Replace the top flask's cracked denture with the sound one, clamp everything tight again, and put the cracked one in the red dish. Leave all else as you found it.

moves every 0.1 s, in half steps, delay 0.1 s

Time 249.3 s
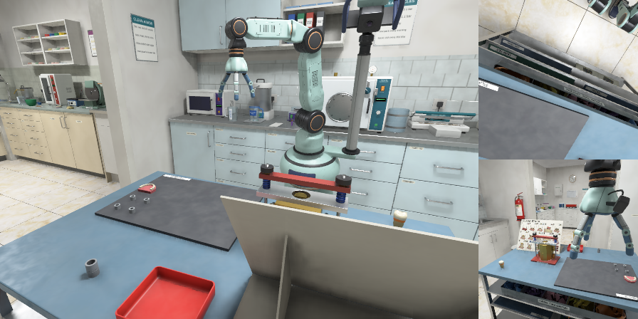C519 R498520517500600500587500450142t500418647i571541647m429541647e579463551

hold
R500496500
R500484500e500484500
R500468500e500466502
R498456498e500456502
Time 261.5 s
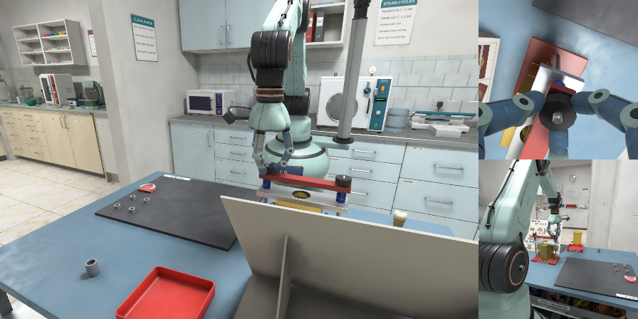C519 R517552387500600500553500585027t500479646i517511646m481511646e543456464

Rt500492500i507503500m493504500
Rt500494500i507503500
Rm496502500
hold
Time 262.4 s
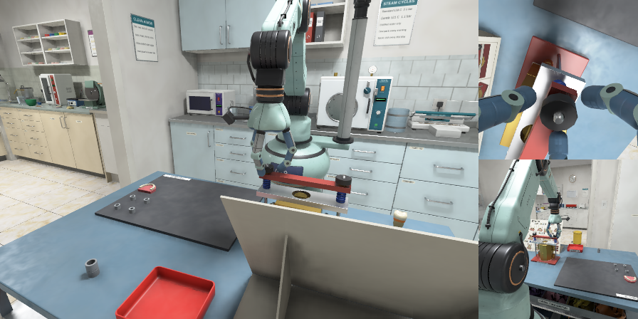C519 R517552387500600500553500585044t500470646i526516646m474515646e543456464

R500500500500546500500
R500500500500592500500
R500500500500606500500
R500500500500608500500
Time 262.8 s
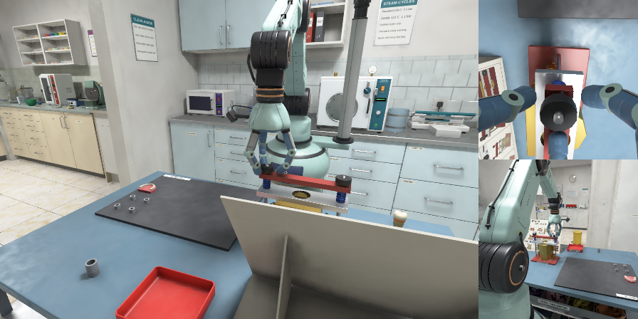C519 R517552387500600500584500554044t500470646i526516647m474515646e543456464

R500500500500608498500
R500500500500610498500
R498500500500610500500
R500500500500610500500
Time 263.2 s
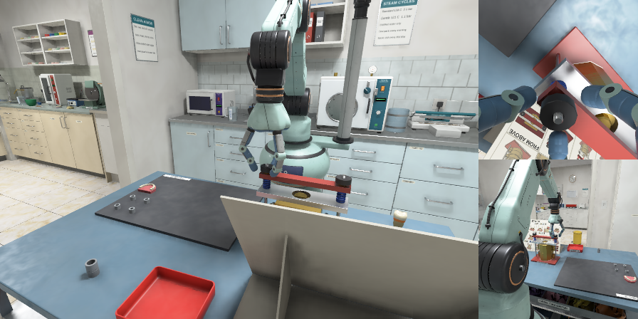C519 R517552387500600500597500474044t500470646i526516647m474515646e543456464

R500500500500608498500
R500500500500608498500
R500500500500608500500
R500500500500610500500
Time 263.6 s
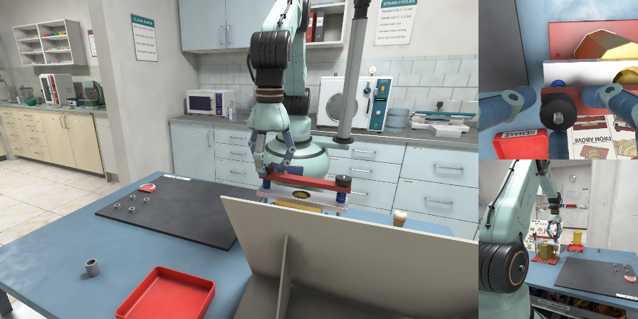C519 R517552387500600500546500411044t500470646i526516647m474515646e543456464

R500500500500608498500
R500500500500606498500
R500500500500608500500
R500500500500610500500
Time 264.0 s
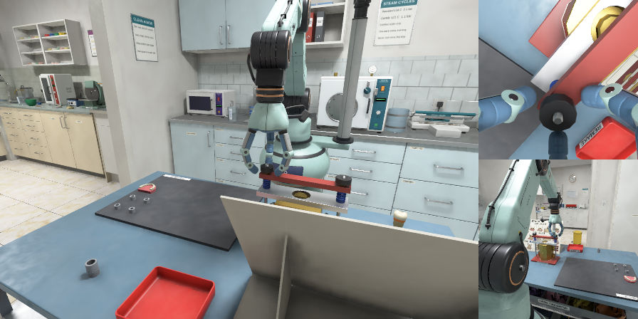C519 R517552387500600500466500406044t500470646i526516647m474515646e543456464

R500500500500606500500
R500500500500606500500
R500500500500608498500
R500500500498610498500
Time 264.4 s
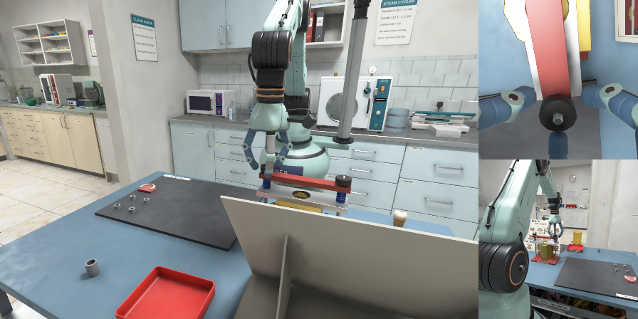C519 R517552387500600500408500462044t500470646i526516647m474515646e543456464

R500500500500606500500
R500498500500608500500
R500500500500608500500
R500500500500608500500
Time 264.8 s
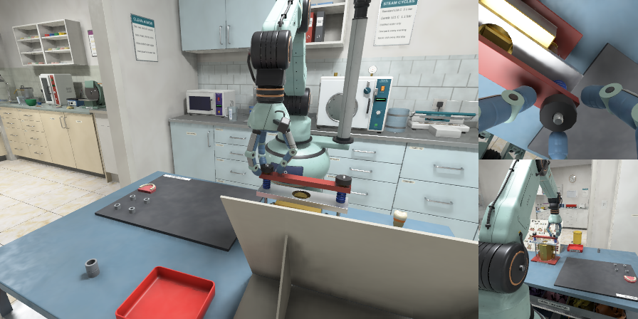C519 R517552387500600500409500541044t500470646i526516647m474515646e543456464

R500500500500610500500
R500500500500608500500t500505501i494496500m505497501
R500500500500608500500t500502500i498498499m501499500
R500500500500598500500t500505498i492495497m508496497
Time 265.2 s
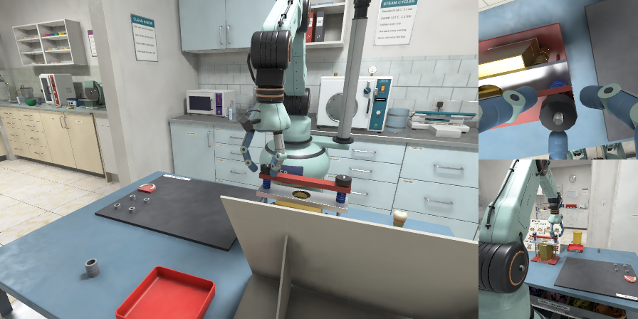C519 R517552387500600501480499598038t500473647i523513647m476514647e543456464

R500500500500562500500t500505500i495497500m505497500
R500500500500520500500t500503501i497499501m503498501
Rt500502501i498499501m502499501
R500500500500494500500t500504500i497498500m503498500
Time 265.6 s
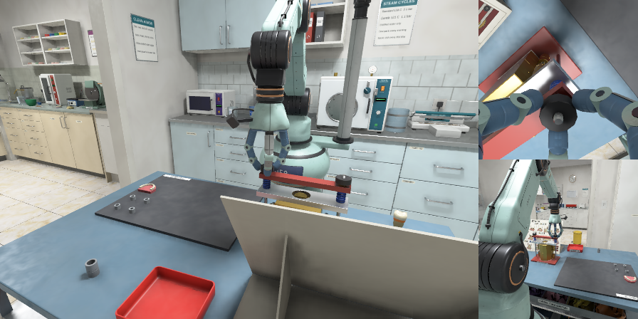C519 R517552387500600500507500600030t500477647i520511647m480511647e543456464

R500500500500454500500t500506498i493496497m507496497
R500500500500412500500t500510496i487492494m513493494
R500500500500396500500t500514493i483489490m518491490
R500500500500394500500t500513494
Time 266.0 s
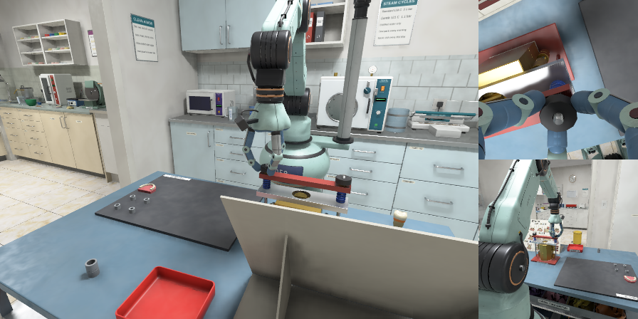C519 R517552387500600501463500593025t500479646i517511646m481510646e543456464

R500498500500394500500
R500498500500392500500
R500498500500390500500m518493491
R498498500500392500500
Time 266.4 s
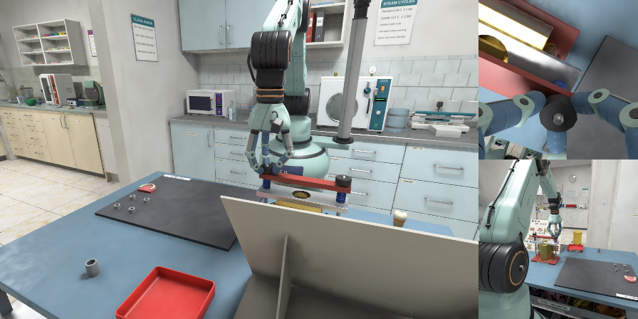C519 R517552387500600501407500537025t500479646i517511646m482509646e543456463

R498498500498390500500
R500500500498392500500
R500500500500392502500
R500498500500390502500
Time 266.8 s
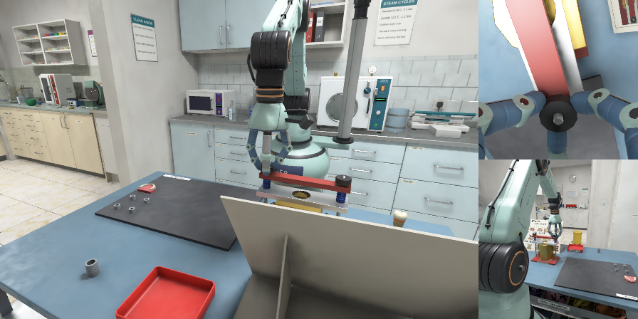C519 R517552387500600500410500456025t500479646i517510646m482509646e543456464

R500500500500394500500
R498500500500392500500
R498500500500392502500i485489491m518494491
R500500500500392502500
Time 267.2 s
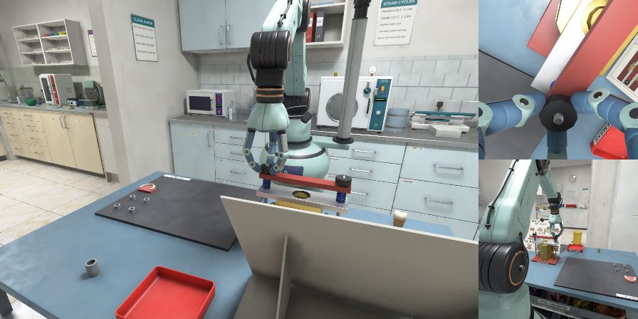C519 R517552387500600499481499402025t500479646i517510646m482509646e543456464

R500500500500390502500
R500500500502392500500
R500500500502392500500
R500500500500392500500
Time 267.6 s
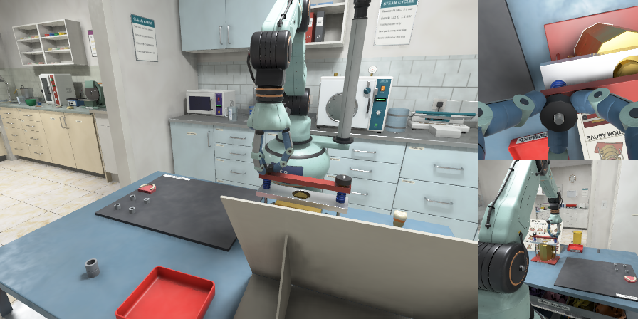C519 R517552387500600500552500414025t500479646i518510646m482510646e543456464

R500500500498394502500
R500500500500392502500
R500500500500390502500
R500500500500392500500
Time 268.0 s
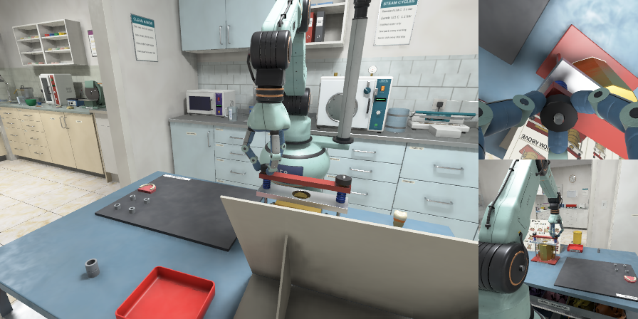C519 R517552387500600500598500480025t500479646i518510646m482510646e543456464

R500500500500392500500
R500500500500392500500
R500500500500392502500
R500500500500398502500t500509496i487492493m513496494
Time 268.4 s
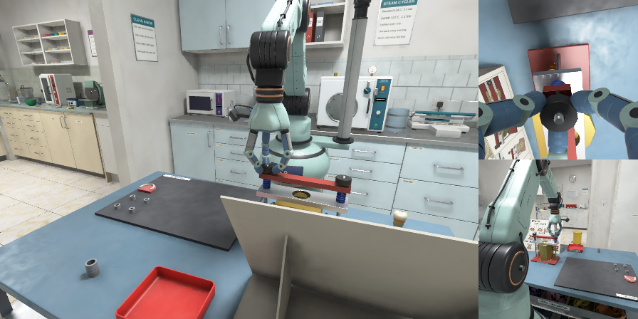C519 R517552387500600500582499558025t500480646i518510646m482510646e543456464

R500500500500436500500t500503499i496497498m505498498
R498500500500478500500t500499500i501500500m499500500
R498500500500496500500t500497500i503501500m497502500
Rt500495500i504502500m496503500
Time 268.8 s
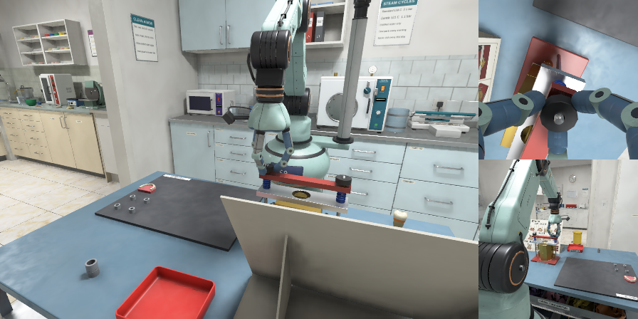C519 R517552387500600500553500585028t500478646i519511646m481510646e543456464

Rt500492500i507504500m494504500
R500500500t500494500
hold
R502500500500522500500
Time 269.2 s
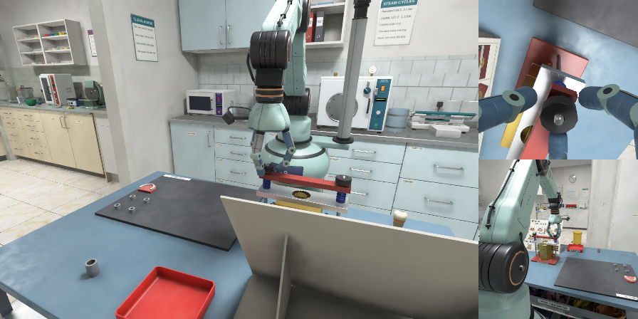C519 R517552387500600500553500585042t500471646i525515646m475514646e543456464

R500500500500564500500
R500500500498596500500
R500500500498606500500
R500500500500608498500
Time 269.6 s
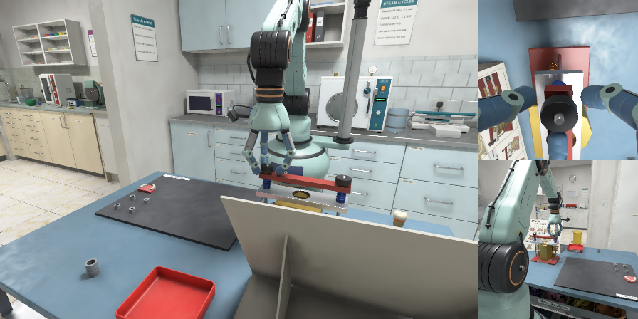C519 R517552387500600499589500546044t500470646i526515646m474515646e543456464

R500500500500606498500
R500500500500608498500
R500500502500608498500
R500500502502608500500
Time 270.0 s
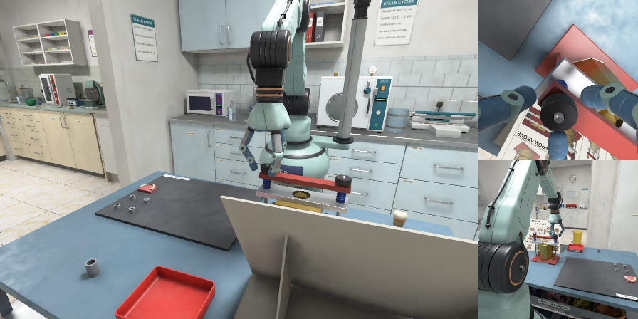C519 R517552387500600499594499466044t500470646i526515646m474515646e543456464

R500500500502608500500
R500502498500608500500
R500500500498608500500
R500500500498608498500
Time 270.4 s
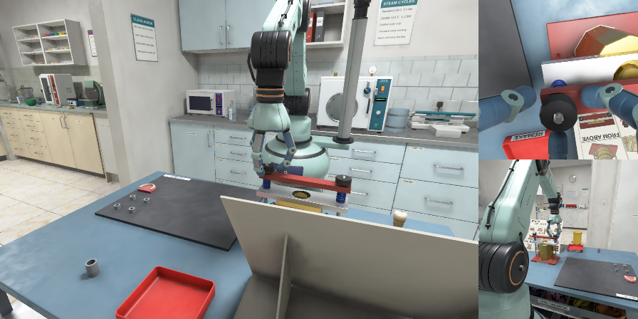C519 R517552387499600500539500408044t500470646i526515646m474515646e543456464

R500500500500610498500
R500500500500608498500
R500500500500606500500
R500500500500610500500
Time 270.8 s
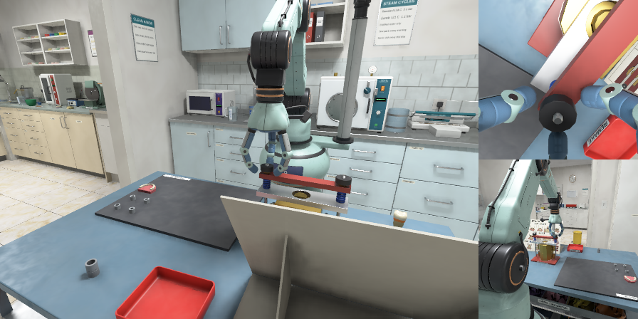C519 R517552387500600500459500409044t500470646i526515646m474515646e543456464

R500500500500610498500
R500500500500610498500
R500500500500610500500
R500500500500606500500
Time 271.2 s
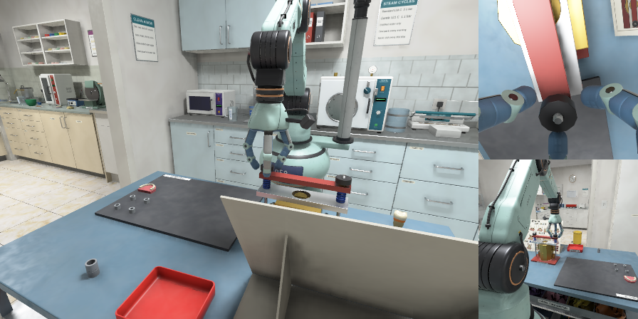C519 R517552387500600500405500470044t500470646i526515646m474515646e543456464

R500500500500608500500
R500500500500608500500
R500500500500608500500
R500500500500606500500
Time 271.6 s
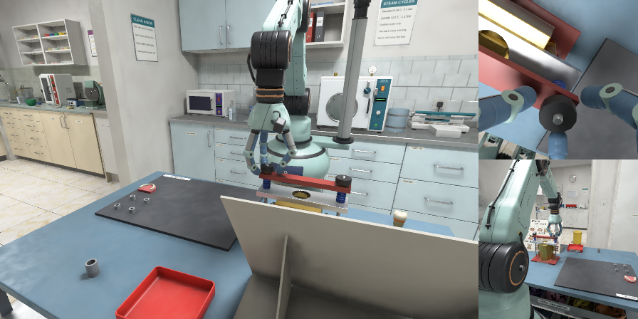C519 R517552387500600501413500550044t500470646i526515646m474515646e543456464

R500500500500608500500
R500500500498608500500t500509500i492495500m509495500
R500498500498608500500t500501500i498498500m502499500
R500498500500588500500t500505498i492495497m508496497
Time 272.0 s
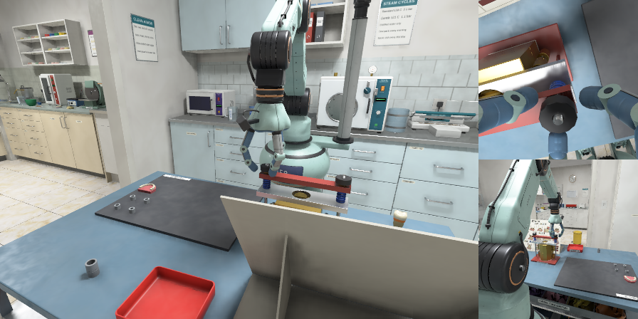C519 R517552387500600500477500597036t500474646i523513646m477513646e543456464

R500500500500544500500t500504500i496498500m504498500
R500502500500512500500t500503501i497499501m503499501
Ri503502502m497502502
R500502500500480500500t500503501
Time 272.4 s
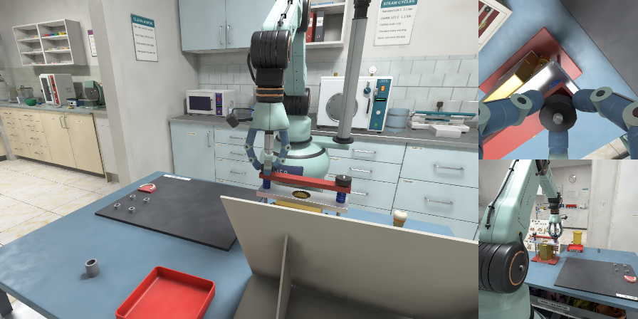C519 R517552387500600500508500600029t500477646i520511646m481511647e543456464

R500500500500436500500t500505498i494496497m507496497
R502500500500402500500t500510495i485491493m515491493
R502500500500394500500t500514493i481489490m519489490
R500498502500390500500i484492492m517490491
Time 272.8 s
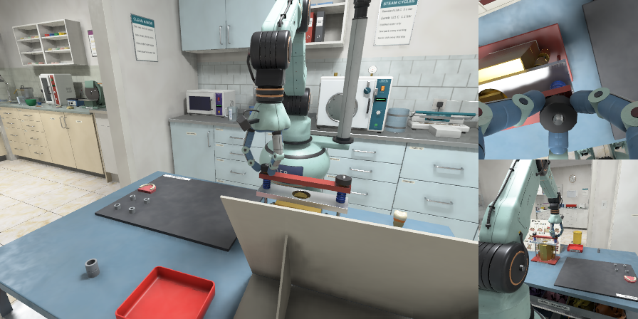C519 R517552387500600500457500590026t500479646i518510645m482511646e543456464

R500498502500390502500
R500498500500394502500
R500498502500390500500i485492493
R500498502500392500500
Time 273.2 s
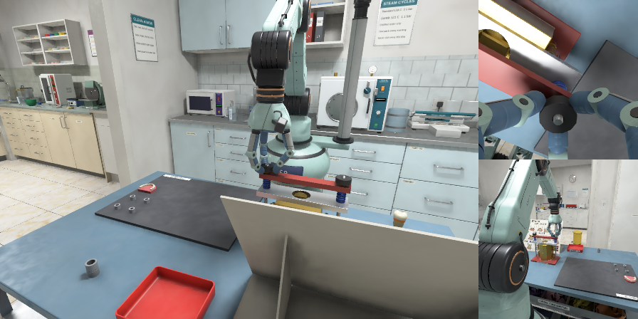C519 R517552387500600500404500529025t500479646i517509645m482510646e543456464

R500498500500394502500
R500498500500392502500
R500498502500390500500
R500498502500392500500
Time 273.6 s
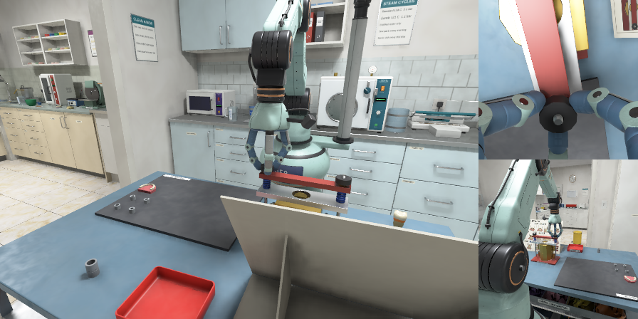C519 R518552387500600500420500440025t500479646i517509645m482510646e543456464

R500498500500392500500
R498498500500392502500
R498498500500392502500m516489491
R500498500502394502500
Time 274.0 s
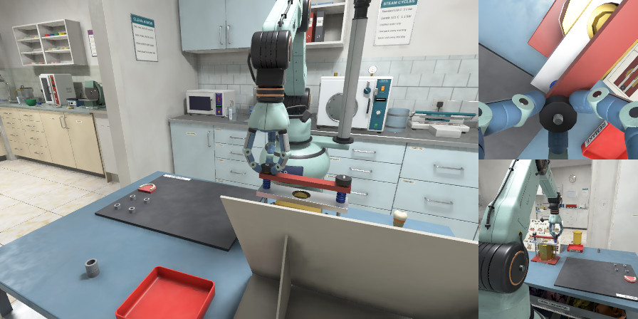C519 R518552387500600499490499401025t500479646i517509645m482510646e543456464

R498498500502392500500
R498498500500392500500
R500498500498392500500
R500498500500390502500
